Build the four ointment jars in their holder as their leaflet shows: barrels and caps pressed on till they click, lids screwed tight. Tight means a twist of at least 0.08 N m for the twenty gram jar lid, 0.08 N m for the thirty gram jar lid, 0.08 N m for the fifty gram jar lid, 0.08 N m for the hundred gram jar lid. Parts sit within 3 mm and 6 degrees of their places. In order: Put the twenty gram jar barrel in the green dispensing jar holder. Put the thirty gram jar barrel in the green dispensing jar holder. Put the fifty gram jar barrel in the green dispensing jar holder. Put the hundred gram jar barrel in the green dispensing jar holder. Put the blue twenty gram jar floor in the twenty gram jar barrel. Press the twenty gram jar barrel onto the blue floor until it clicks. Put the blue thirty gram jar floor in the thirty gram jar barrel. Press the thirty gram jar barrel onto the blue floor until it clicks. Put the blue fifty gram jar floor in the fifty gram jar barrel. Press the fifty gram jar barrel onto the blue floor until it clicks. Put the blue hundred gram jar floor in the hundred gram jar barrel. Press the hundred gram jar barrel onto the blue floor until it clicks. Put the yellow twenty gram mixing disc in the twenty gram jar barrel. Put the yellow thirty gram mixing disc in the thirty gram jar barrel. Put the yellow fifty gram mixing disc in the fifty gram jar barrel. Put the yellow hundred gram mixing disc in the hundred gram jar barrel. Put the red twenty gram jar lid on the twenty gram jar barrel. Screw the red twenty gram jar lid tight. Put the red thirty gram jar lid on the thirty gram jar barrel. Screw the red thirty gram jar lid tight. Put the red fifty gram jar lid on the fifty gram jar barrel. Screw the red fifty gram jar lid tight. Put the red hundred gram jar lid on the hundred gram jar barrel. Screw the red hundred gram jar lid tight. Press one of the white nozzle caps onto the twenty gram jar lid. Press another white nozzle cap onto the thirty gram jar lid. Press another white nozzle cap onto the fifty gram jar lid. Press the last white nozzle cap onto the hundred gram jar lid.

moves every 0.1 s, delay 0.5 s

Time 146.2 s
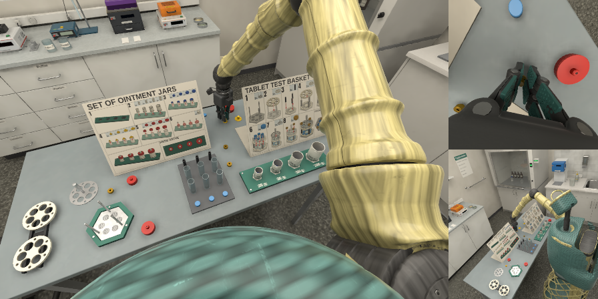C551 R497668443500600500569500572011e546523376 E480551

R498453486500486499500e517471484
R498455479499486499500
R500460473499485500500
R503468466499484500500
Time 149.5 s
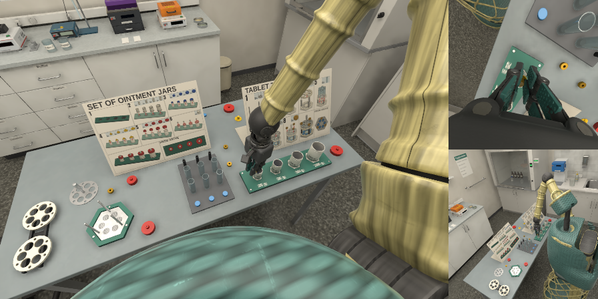C551 R526652354499600500446499584011e571482347 E480551

R500508500500500499500
R499508500
R500506500
R500504500
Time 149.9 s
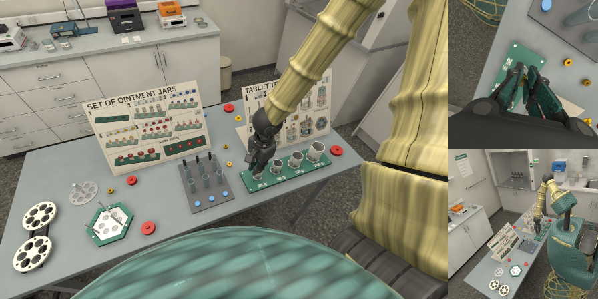C551 R529655356499600500446500584011e572484349 E480551

hold
hold
R500500499500500500517
Re505502500
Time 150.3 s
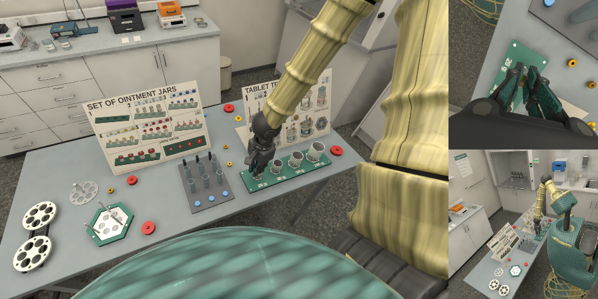C551 R529658355500600500446500584011e570487352 E480551

hold
hold
hold
R499499500
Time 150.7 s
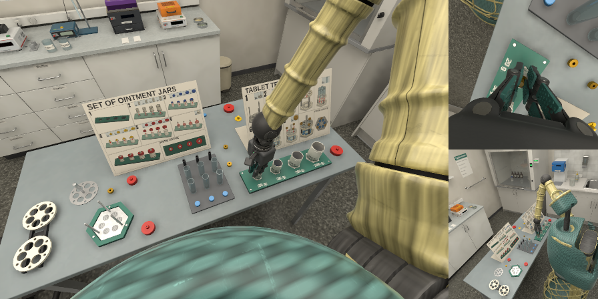C551 R529658355500600500446500584018e569487352 E480551

R499498500
R500498500
hold
hold
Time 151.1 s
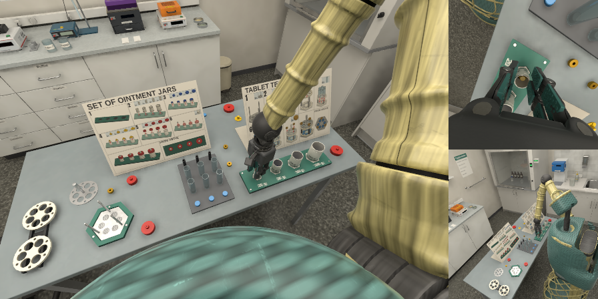C551 R529658355500600500446500584028e571487352 E480551

R499497500
R499493501
R500485505500502500500
R500477509500503500500
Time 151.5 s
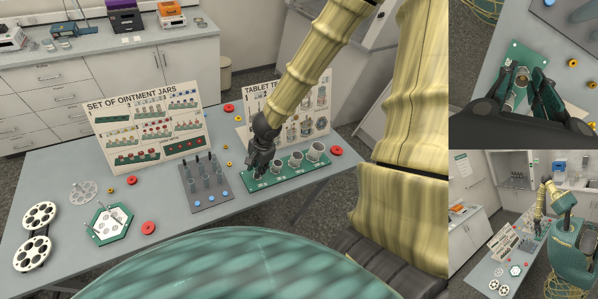C551 R529657356500600500446500584028e571487352 E480551

R500470515500504500500e535489479
R500465522500505500500e544493478
R501462528500506500500e544495478
R501461533500507500500
